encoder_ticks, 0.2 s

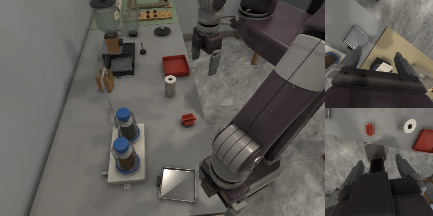R joints -16 10 24 124 0 22 16, 331 -113 262, 0 0 -100, 0 -100 0, 94. L joints 8 50 13 77 0 40 -8, 537 257 191, 0 0 -100, 0 100 0, 94. Torso joints 813. Base. Camera 707 357 709, -26 -60 -76, -89 45 -5
1870,2163,2324,3454,2047,2298,2226,94,2141,2619,2193,2923,2048,2506,1955,94,813,0,0,2048

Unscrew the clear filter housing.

1870,2167,2328,3453,2047,2291,2227,94,2141,2622,2192,2924,2048,2502,1955,94,826,0,0,2048
